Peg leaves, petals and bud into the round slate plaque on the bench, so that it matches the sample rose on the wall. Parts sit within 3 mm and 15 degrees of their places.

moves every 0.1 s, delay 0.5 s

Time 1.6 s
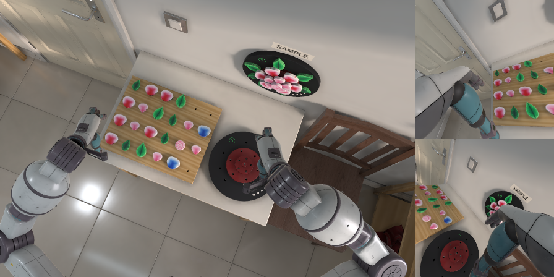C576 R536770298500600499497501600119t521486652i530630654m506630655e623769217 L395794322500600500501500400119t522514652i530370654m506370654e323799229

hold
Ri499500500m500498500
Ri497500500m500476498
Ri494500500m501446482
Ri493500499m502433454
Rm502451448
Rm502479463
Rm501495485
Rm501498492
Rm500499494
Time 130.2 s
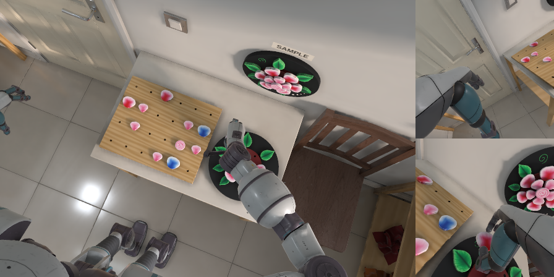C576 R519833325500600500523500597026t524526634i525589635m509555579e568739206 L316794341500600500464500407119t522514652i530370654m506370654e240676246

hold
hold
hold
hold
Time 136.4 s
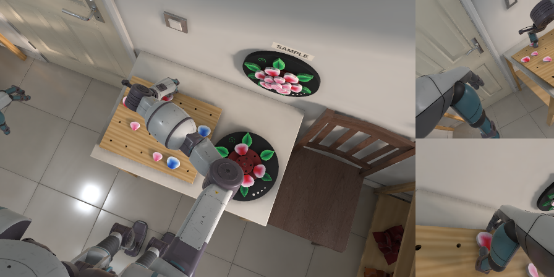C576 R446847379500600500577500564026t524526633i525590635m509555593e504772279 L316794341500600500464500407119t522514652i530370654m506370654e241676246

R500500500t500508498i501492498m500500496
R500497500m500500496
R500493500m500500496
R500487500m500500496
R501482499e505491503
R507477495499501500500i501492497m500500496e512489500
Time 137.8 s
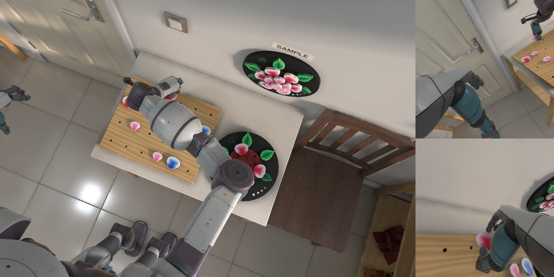C576 R453834374500600500579500562025t524526634i525590636m509554580e514767276 L315794342500600500464500407119t522514652i530370654m506370654e241676246

R557500460499506500500e536490453
R557500461499507500500e533488453
R557501460499507500500e531486452
R557501460499506499500e529485451
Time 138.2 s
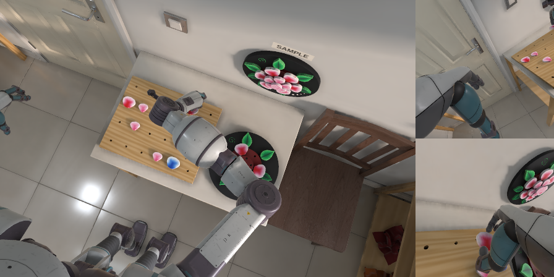C576 R477832357500600501584500554026t524526634i525590636m509555579e534765260 L316794341500600500464500407119t522514652i530370654m506370654e241676246

R557499461500506499500e526482451
R555501462500506500500e522481451
R553503463499506500500e518482454
R545508468499505500500e513486462
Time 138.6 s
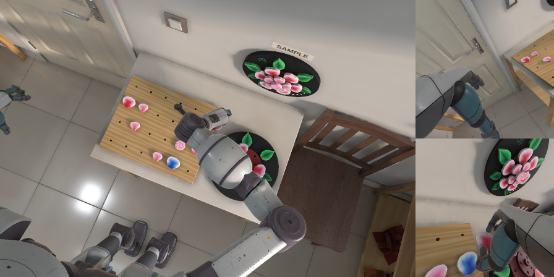C576 R502832341500600500589500546026t524526634i525590636m509555579e550761239 L316794341500600500464500407119t522514652i530370654m506370654e240676246

R535512475500504500500e509491471
R521514485
R510513494500501499500
R503508499
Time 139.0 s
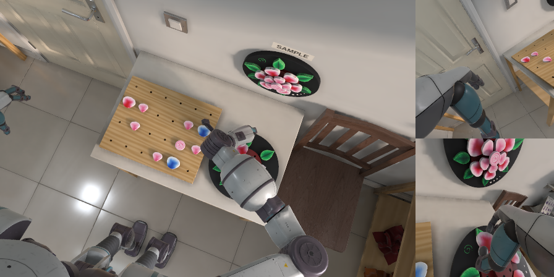C576 R523832326500600500592499539026t524526634i525590636m509555579e561754218 L316794342500600500464500407119t522514652i530370654m506370654e241676246

hold
hold
hold
R500501500500500501500
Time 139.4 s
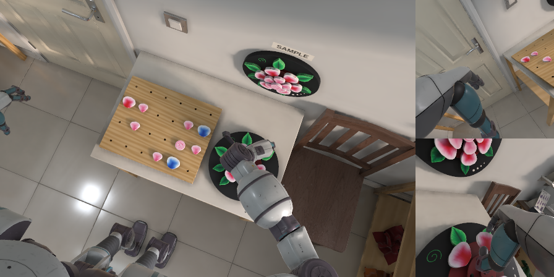C576 R541837313500600500595500533026t524526634i525590636m509555579e565750205 L316794341500600500464500407119t522514652i530370654m506370654e241676246

R500503500501500502500
R500505501503500502500
R500505501
R500504501502499501500
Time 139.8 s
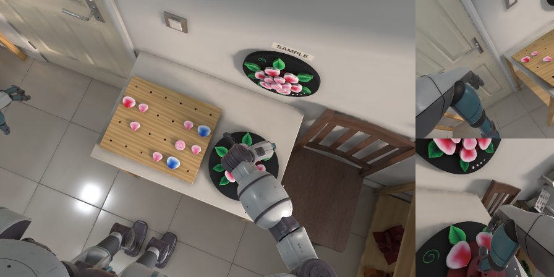C576 R542839313501600500595499532026t524526634i525590636m509555579e565750205 L315794341500600500464500407119t522514652i530370654m506370654e241676246

R500503501
R500504500
R500505500
R500505500
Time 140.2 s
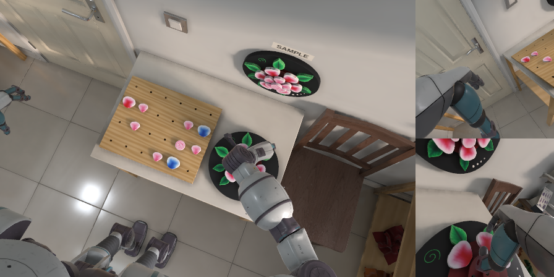C576 R542840313498600502595501532026t524526634i525590636m509555579e565751204 L316794341500600500464500407119t522514652i530370654m506370654e241676246

hold
hold
hold
Rt501504499i501496499
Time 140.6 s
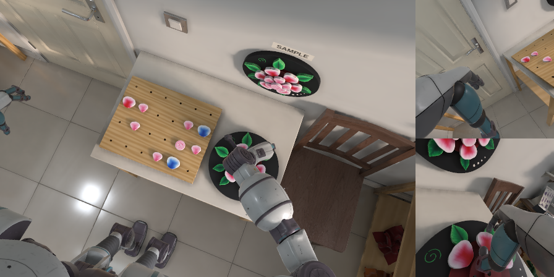C576 R542842313498600503594501533026t524526634i525590636m509555579e565751203 L316794341500600500464500407119t522514652i530370654m506370654e241676246

Rt500501500i500499500
R500499499t500499500i500501500
hold
Rt500498500i500502500
Ri500502500m500499506
Rm500498509
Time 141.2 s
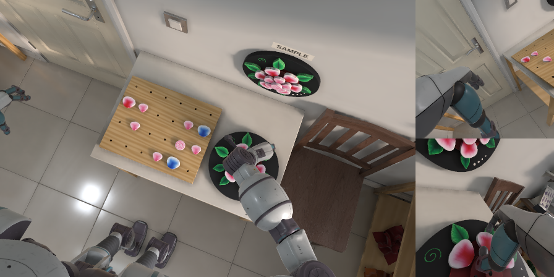C576 R542843313498600503594501533026t524526634i525590636m509555579e565752203 L316794341500600500464500407119t522514652i530370654m506370654e241676246

Rt500500499m500498509
R499497501m500500507
R496490502m500501505
R486486506500499500500
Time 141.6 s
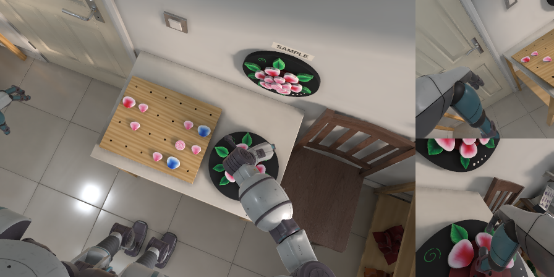C576 R542843313498600503594501533027t524525634i525590636m509555579e565752203 L316794341500600500464500407119t522514652i530370654m506370654e241676246

R469486513500497500500e496503519
R454489521499496500500i500500499e491510532
R444493526499495499500e486517540
R440499526499494499500e481521543
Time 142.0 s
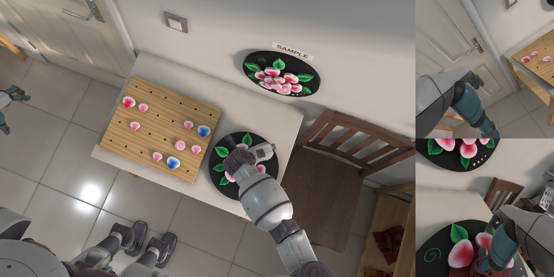C576 R542842313498600503594501533028t524524633i525592636m509553589e565752203 L316794341500600500464500407119t522514652i530370654m506370654e241676246

R439500527499494500500e478521544
R439499527500495500500e475519545
R439501526500495500500e473518546
R439501526499494500500e470517545
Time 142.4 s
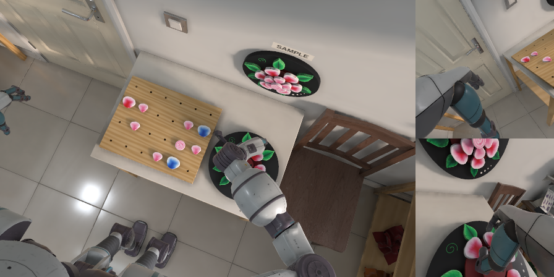C576 R533837317497600504593501536028t524524633i525592636m509554592e563753210 L316794341500600500464500407119t522514652i530370654m506370654e241676246

R439500526499494500500e467516544
R440498527500495499500e465514544
R439500526500494500500e463513543
R439501526500494500500e461511541
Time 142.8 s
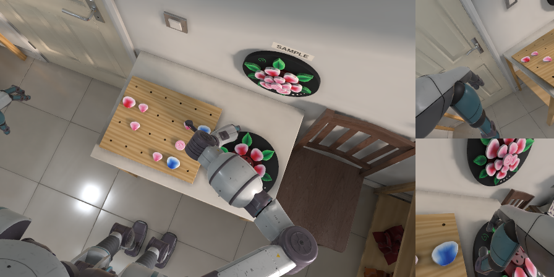C576 R504836329498600502590501544028t524524633i525592635m509554592e554762229 L316794342500600500464500407119t522514652i530370654m506370654e241676246

R440500526500494500500e458509540
R440499526500495499500e456507538
R439500525500495500500e454506537
R439499526500494500500e453504534
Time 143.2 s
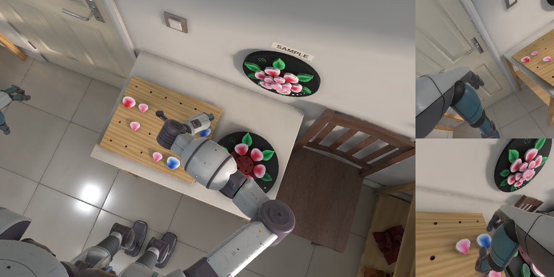C576 R478836340498600501586501551028t524524633i525592635m509554592e540769248 L316794341500600500464500407119t522514652i530370654m506370654e241676246

R440500526500494500500e451502532
R440500526501494500500e450500530
R441502524501494500500e450499527
R447504522501495500500e453500522
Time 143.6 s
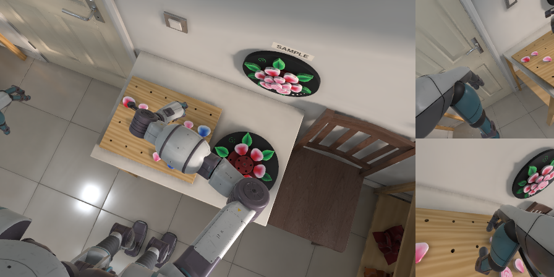C576 R452836351499600500581501558028t524524633i525592635m509554592e522773266 L316794341500600500464500407119t522514652i530370654m506370654e241676246

R457506519501496500500e459500516
R469509513500497500500e470501509
R484511507
R495510503
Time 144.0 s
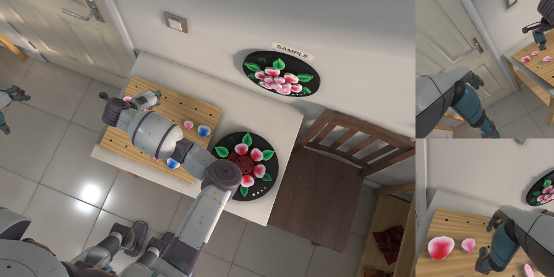C576 R426836363499600500576501565028t524524633i525592635m509554592e500773280 L316794342500600500464500407119t522514652i530370654m506370654e241676246

R499506500
hold
hold
hold
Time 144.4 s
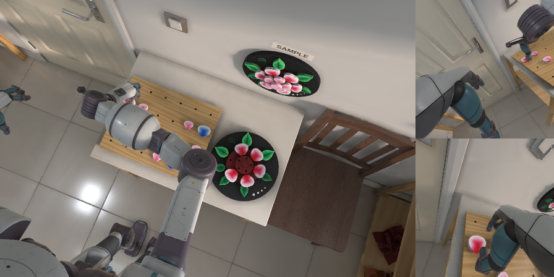C576 R406839370500600499572500569028t524524633i525592635m509554592e482773288 L315794342500600500464500407119t522514652i530370654m506370654e241676246

R501505500
R501510501
R501512500
R500509500
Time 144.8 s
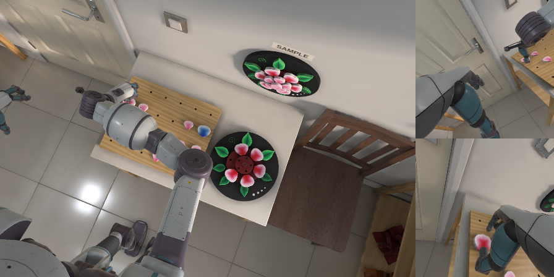C576 R405842371500600499572500570028t524524633i525592635m509554592e480774287 L316794341500600500464500407119t522514652i530370654m506370654e241676246

R500506500
R500503500
hold
hold
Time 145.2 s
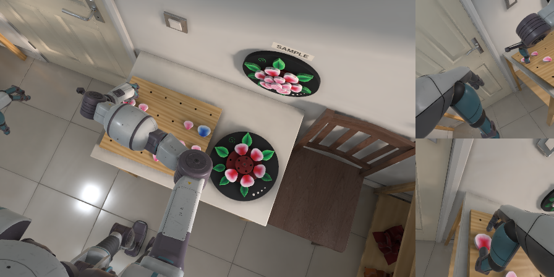C576 R405844371500600499572501570028t524524633i525592635m509554592e479775287 L315794341500600500464500407119t522514652i530370654m506370654e241676246

Rt500501500i500499500
Rt500504500i500495500
Rt500505500
Rt500505500i501495500
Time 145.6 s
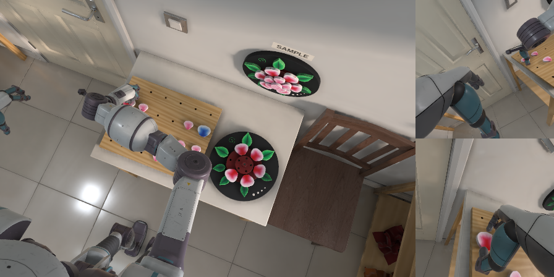C576 R405847371500600499572500570028t524524633i525592635m509554592e479777286 L316794341500600500464500407119t522514652i530370654m506370654e241676246

Rt500501500i500499500
Rt500504499i500496499m500500497
Rt500507498i501493498m500499496
hold
Rt500508498i501492497m500500496
R500498500m500500496
R500493500m500500496
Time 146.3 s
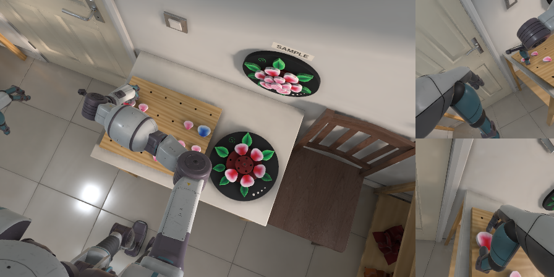C576 R405847371500600500572500570026t524526634i525590636m509554592e479777286 L316794341500600500464500407119t522514652i530370654m506370654e241676246

R500486501m500500496e504493504
R501481500501499500500e507490505
R507478496500496500500t501508498m500500496
R516477490500493500500
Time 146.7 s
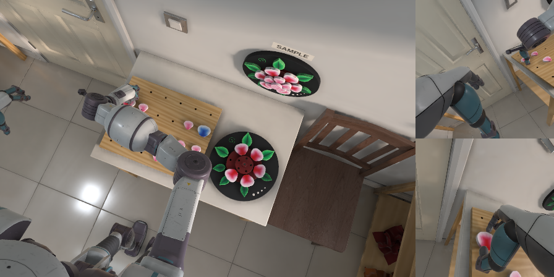C576 R405847371500600500572500570025t524526634i525590635m509553589e479777286 L316794341500600500464500407119t522514652i530370654m506370654e241676246

R533479482500486500500
R547484473500480500500m500502498e572485477
R556492468499477500500e581481468
R558497467499475500500e580480459
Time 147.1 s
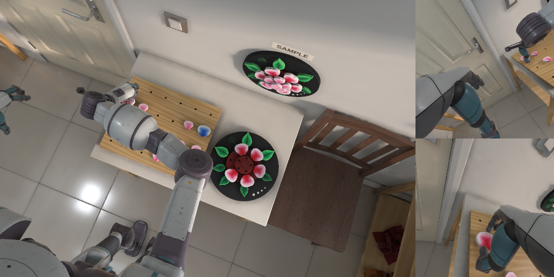C576 R405841371500600500571500570025t524526634i525590635m509554583e481774287 L316794342500600500464500407119t522514652i530370654m506370654e241676246

R559500466499474500500e576479452
R558499466499475500500e572474447
R558500466499475500500e566471444
R558501466499475501500e560468441
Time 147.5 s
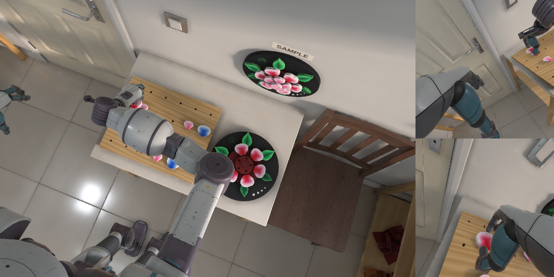C576 R415834366501600501560499580025t525526634i525590635m509554580e502770282 L315794342500600500464500407119t522514652i530370654m506370654e241676246

R559501466499475501500e554466439
R559500466499474501500e547463440
R559501466499474501500e540459443
R558500467499475501500e533457448
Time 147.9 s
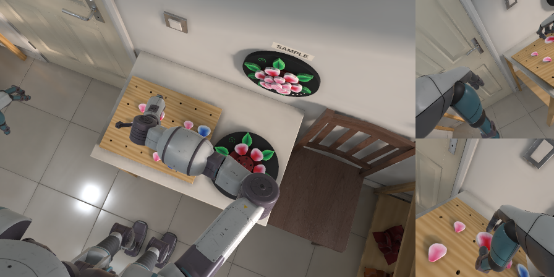C576 R443832350501600501523499597026t525526634i525590635m509556579e534760263 L316794342500600500464500407119t522514652i530370654m506370654e241676246

R554499471499477501500e524458457
R549500473499479501500e517459468
R543501477499482500500e512461478
R537502480499485500500
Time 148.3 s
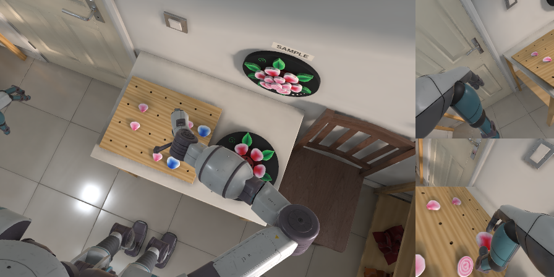C576 R464832337502600501490499600026t525526634i525590635m509556579e557746239 L316794341500600500464500407119t522514652i530370654m506370654e241676246

R533502483499487500500
R532503484499487500500
R533508483499487500500e503501482
R532512483499487500500e503515476
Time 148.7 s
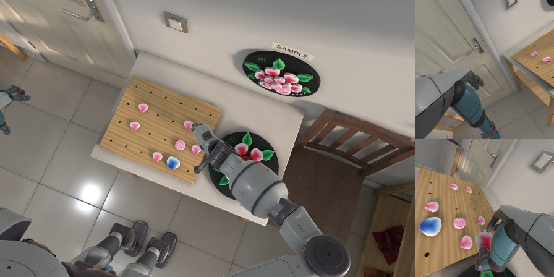C576 R490832322501600501452499588026t525526634i525590635m509556579e568729220 L316794341500600500464500407119t522514652i530370654m506370654e241676246

R523514486499490501500e501516484
R512513494499495500500
R504508500
R500505500
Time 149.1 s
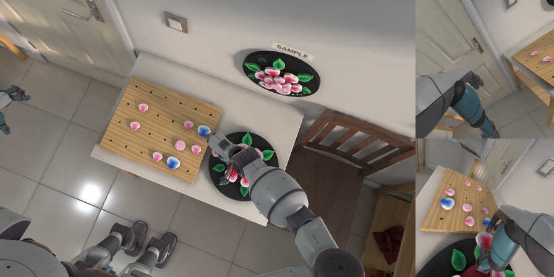C576 R504833314501600501435499576026t525526634i525590635m509556579e571718213 L315794342500600500464500407119t522514652i530370654m506370654e241676246

R500501500500500500500
hold
hold
hold
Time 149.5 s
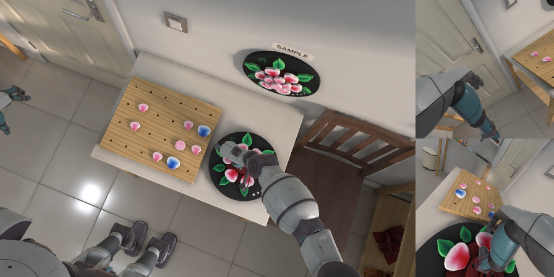C576 R513838309500600501425499566026t525526634i525590635m509556579e572723206 L316794341500600500464500407119t522514652i530370654m506370654e241676246

hold
R500500501499500500500
R500502500498499501500
R500503500497499502500
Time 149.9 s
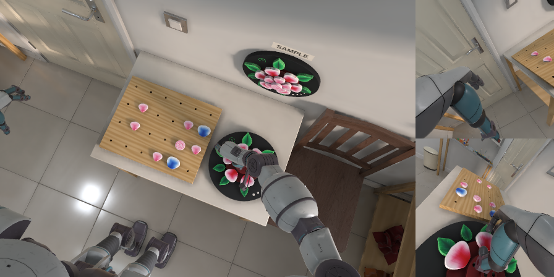C576 R514840309500600501425500566026t525526634i525590635m509556579e571724206 L315794342500600500464500407119t522514652i530370654m506370654e241676246

R500503499497499502500
R500503499497500501500
R500504499
R499504500
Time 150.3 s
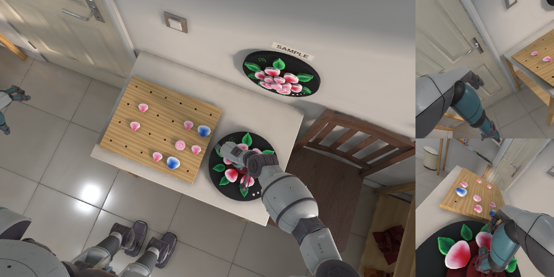C576 R514840309500600500425500566026t525526634i525590635m509556579e571724207 L316794341500600500464500407119t522514652i530370654m506370654e241676246

R499505500
R500504500
R500502500
hold
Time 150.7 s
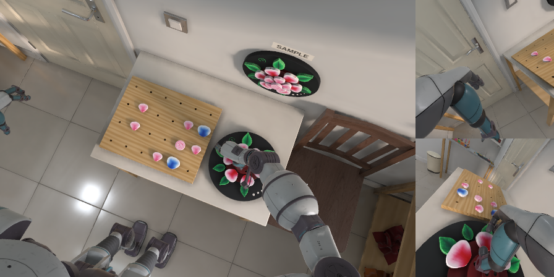C576 R514841308498600496424501565026t525526634i525590635m509556579e571725208 L316794341500600500464500407119t522514652i530370654m506370654e241676246

hold
Rt500505499i501495499
Rt500501500i500499500
Rt500499500i500501500
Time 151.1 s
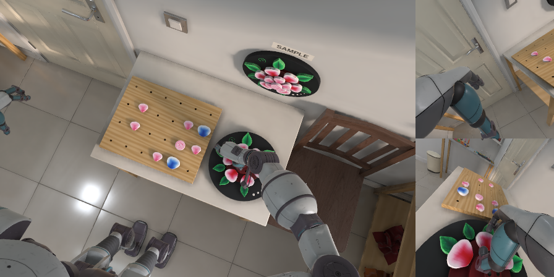C576 R514843308498600495424501565026t525526634i525590635m509556579e571726209 L315794341500600500464500407119t522514652i530370654m506370654e241676246

hold
Rt500498500i500502500
Ri500502500m500499505
Rm500500507
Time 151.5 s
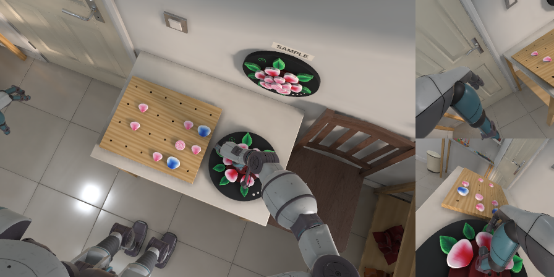C576 R514843308498600495424501565026t525526634i525590635m509556579e571726209 L316794341500600500464500407119t522514652i530370654m506370654e241676246

Rm500500507
R499497500t500500499m500500508
R497491501m500500506
R489486504500503500500m500499505
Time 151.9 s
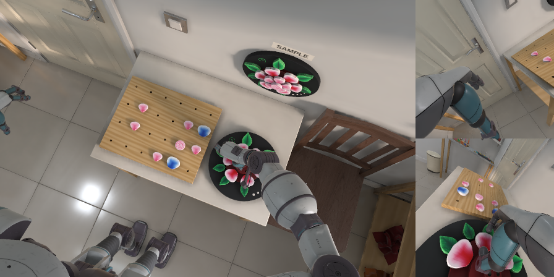C576 R514843308498600495424501565027t524525634i525590635m509556579e571726209 L316794341500600500464500407119t522514652i530370654m506370654e241676246

R475487509500507500500m500500503e499488512
R464489513501510500500e498490519
R460492515501512500500e497501517
R460498513500512500500e496518512
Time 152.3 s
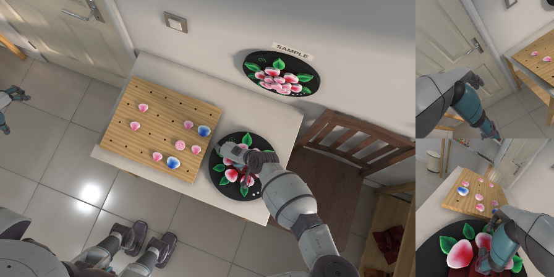C576 R513842308498600495424501565029t524524634i525592635m509555587e571726209 L316794341500600500464500407119t522514652i530370654m506370654e241676246

R461498514501511500500e494530507
R458499514501513500500e491536509
R452499516502515500500
R447500519502516500500
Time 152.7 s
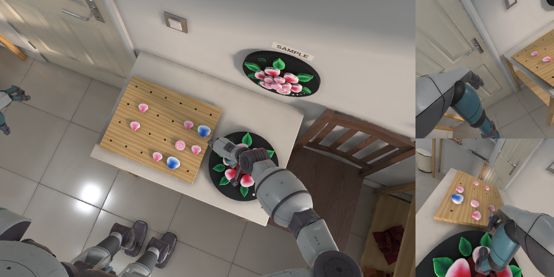C576 R504837312498600496430501572029t524524633i525592635m509555592e570722213 L316794341500600500464500407119t522514652i530370654m506370654e241676246

R442500522501517499500
R439500523501518499500e472544539
R437500523502519499500e465543543
R437500522502519499500e458543546
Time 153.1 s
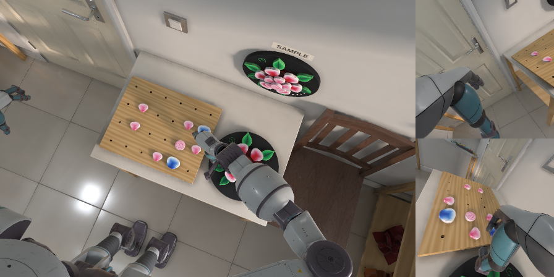C576 R487836318497600496444502583029t524524633i525592635m509555593e568733218 L316794341500600500464500407119t522514652i530370654m506370654e241676246

R437499522501519498500e452542548
R437502521501519498500e446540549
R438502521501518498500e441536547
R442504520501517498500e440531542
